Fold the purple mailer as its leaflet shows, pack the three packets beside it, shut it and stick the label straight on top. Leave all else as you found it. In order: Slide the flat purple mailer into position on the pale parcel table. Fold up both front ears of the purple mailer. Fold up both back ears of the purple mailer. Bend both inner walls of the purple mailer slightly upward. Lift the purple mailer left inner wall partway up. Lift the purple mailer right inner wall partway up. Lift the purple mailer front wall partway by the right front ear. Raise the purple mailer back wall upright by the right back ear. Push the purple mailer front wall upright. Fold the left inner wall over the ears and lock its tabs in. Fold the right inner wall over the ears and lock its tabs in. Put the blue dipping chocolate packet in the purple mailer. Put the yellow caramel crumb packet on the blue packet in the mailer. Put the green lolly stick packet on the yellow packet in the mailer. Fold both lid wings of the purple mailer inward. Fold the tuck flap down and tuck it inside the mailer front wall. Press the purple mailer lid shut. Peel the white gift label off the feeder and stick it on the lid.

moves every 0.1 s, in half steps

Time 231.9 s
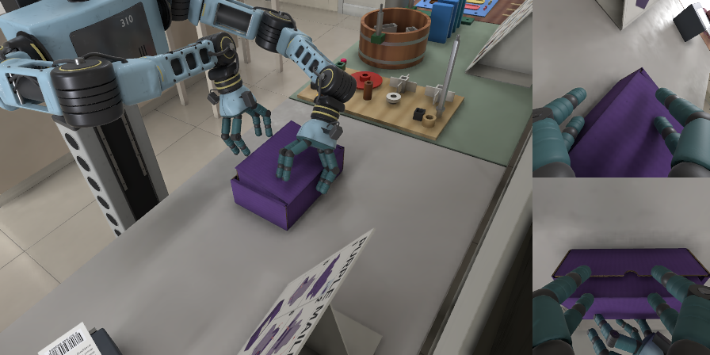C543 R480644438525595480562500579066t519459631i519541631m481540630r481458631e422577387 L507651408461568438414449499076t519546631i519453631m481445629r481548630e496610511

R500502498500500500500r500501500 L500502498500500500500m500511503r500494502
Lm500517504r500494502
Rr500503501 Lm500520505r500493502
Rm500504501 L496502500500488498500m500518504
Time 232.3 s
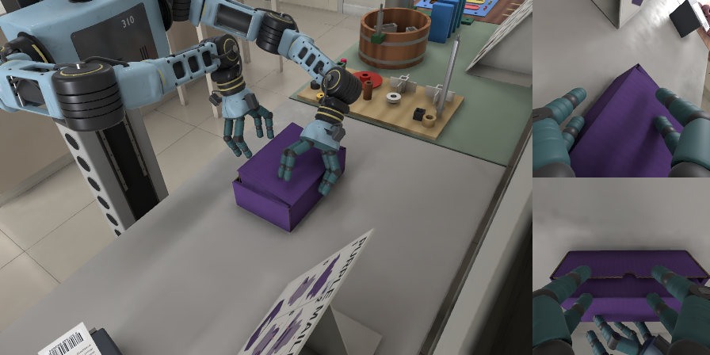C543 R480644437525595481561500579066t519459631i519541631m481539631r481456631e422578387 L508651408458568440414449502076t519546631i519453631m481448630r481549631e496610510

Lm500516503r500491501
Rr500504500 Lm500515502
Rm500504501r500505500 Lr500491501
Rm500502500r500502500
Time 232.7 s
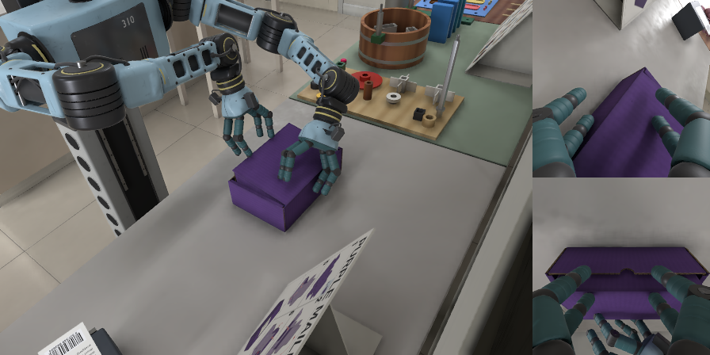C543 R480644437525595480562500579066t519459631i519541631m481542631r481460631e422578387 L507651408460568438414449499076t519546631i519453631m481459633r481546632e496610511

Rm500499500r500499500 Lm500506500
Lm500504500r500494500
R496492500 L498498500m500503499
R494484502 L500498498m500502499
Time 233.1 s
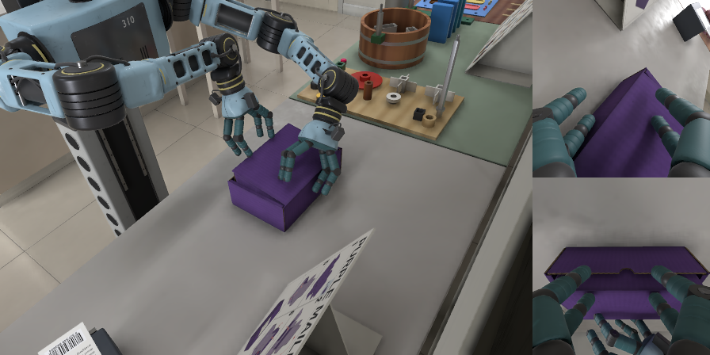C543 R480644437525595480562500579066t519459631i519541631m481542631r481459631e422578387 L507651408461568438414449499076t519546631i519453631m481460633r481545632e496610512

R502478492 Lm500501499
R514476476500502500500 L502498496m500499499r500496500
R530480460 Lm500498499
R542486454 Lm500498499r500497499
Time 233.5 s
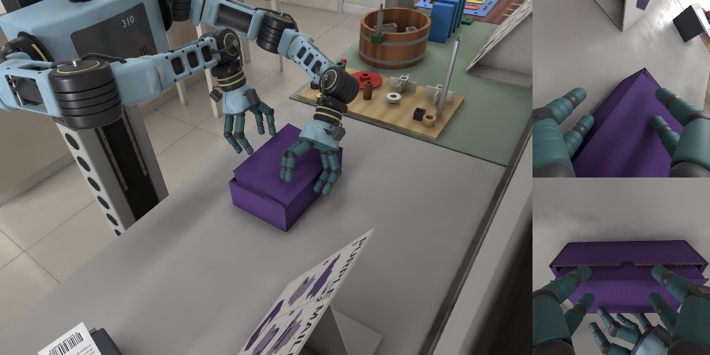C543 R482641435525595480562500578066t519459631i519541631m481541631r481459631e421576386 L508651408461568438414449498076t519546631i519453631m481458631r481544632e496610511

R540496460e498498498 L500500498m500496500
R530506472 Lm500496500r500499500
R516518484
R508530492 Lr500499500
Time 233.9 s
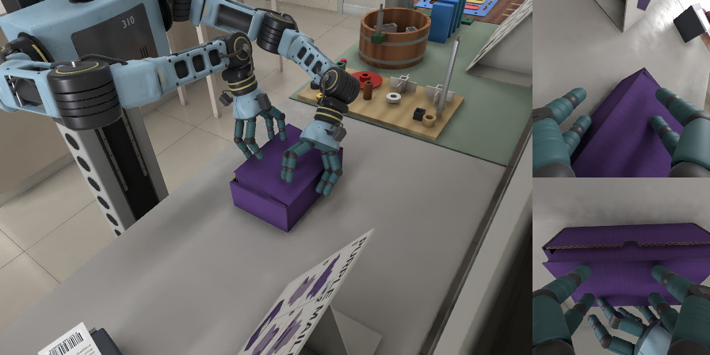C543 R487641429524595480562500578066t519459631i519541631m481541631r481459631e421577386 L508651407461568438414449498076t519546631i519453631m481454631r481544631e496610511

R502536498 Lr500499500
R500536498 Lr500501500
R498532498 Lr500503500
R498526498t499500500
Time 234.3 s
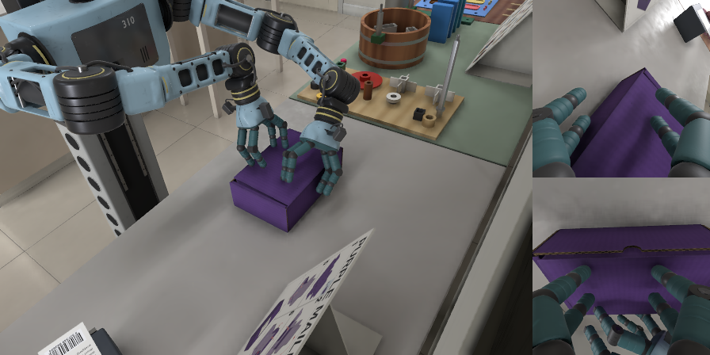C543 R488646429524595480562501578066t519459631i519541631m481541631r481459631e422579386 L508651407461568438414449498076t519546631i519453631m481454631r481545631e496610511

R498520500
R498512500i500500501
hold
hold
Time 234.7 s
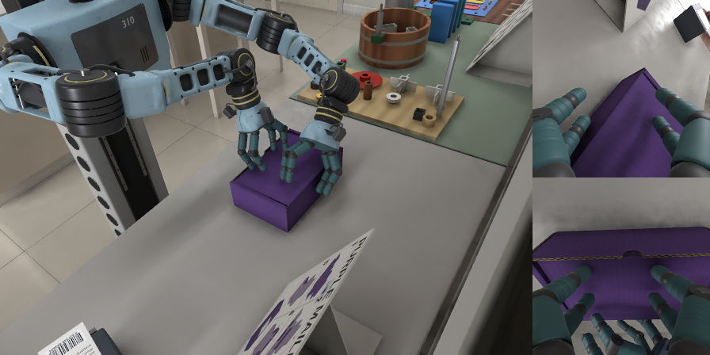C543 R488649429525595480562500578066t518459631i519541631m481541631r481459631e422581386 L508651407461568438414449498076t519546631i519453631m481454631r481546631e496610511

R498486498500498500500t501500500 L498476500496504486500t500494500i500508500m500507500r500493500
R494470498500494500500 L502448502490508474500t500489500i500512500m500512500r500488500
R478458496502480498500 L516414520490508472500t500489500i500512500m500512500r500488500
R454454494504462494500 L528398540496504482500t500489500i500512500m500512500r500488500
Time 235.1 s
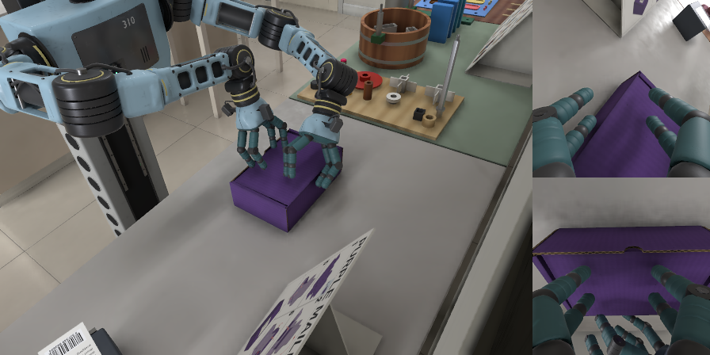C543 R488647429525595481561500579066t519459631i519541631m481541631r481459631e421579385 L509647407465569437410456502061t519538631i519461631m481461631r481539631e497608514

R418462489506440490500e425476415 L536412552506486500500t500488500i500512500m500512500r500488500
R394470483506428490500 L536440554516466514500t500488500i500512500m500512500r500488500
R408482487506442492500 L532470552524446524500t500498500i500502500m500502500r500498500
R440490492 L528488548530432530500t500491497i500514496m500514496r500486496
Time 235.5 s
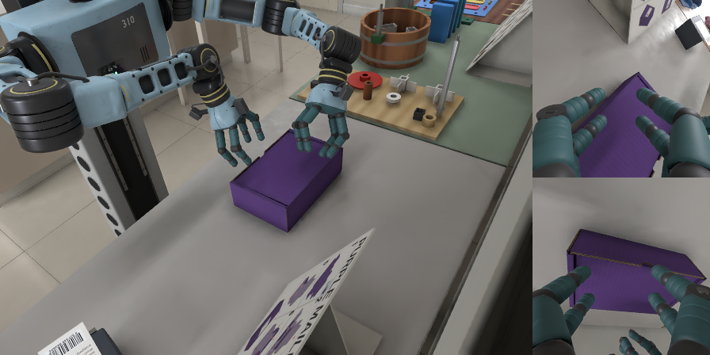C543 R476641427534594493534495594066t519459631i519541631m481541631r481459631e408576371 L515634415471571436410457492034t519524631i519474631m481475631r481526631e499602521

L526496548534422534500t500496500i500505500m500505500r500495500
L526498546536420536500
L522498544538418538500t500491498i500513496m500514496r500487496
L518496540538418536500t500499500i500500501m500501500r500500501
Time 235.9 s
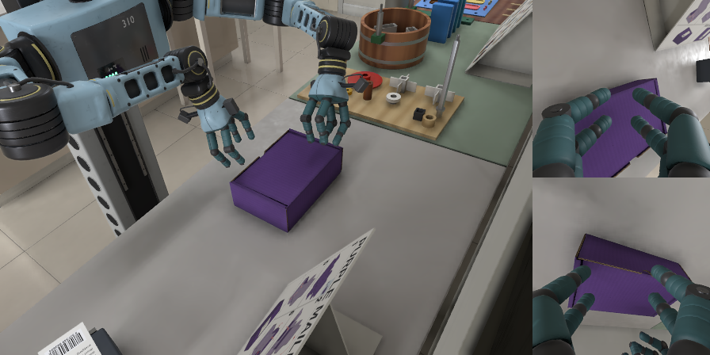C543 R472640427535593497524493597066t519459631i519541631m481541631r481459631e405576369 L520634423484580442435447445019t519518631i519482630m481483630r481517630e500598526

L516496538538418536500t500502501m500497501
L516496536538416536500t500505501i500494502
L516498532538416536500
L514498528536422534500
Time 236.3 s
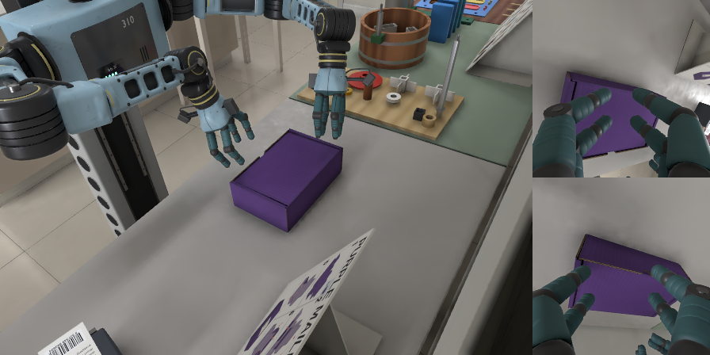C543 R472640427535594497525493597066t519459631i519541631m481541631r481459631e405576369 L523634429491587452472452417022t519520631i519481631m481481631r481519631e500594526

L508496518526442524500r500501500
L502498510
hold
hold
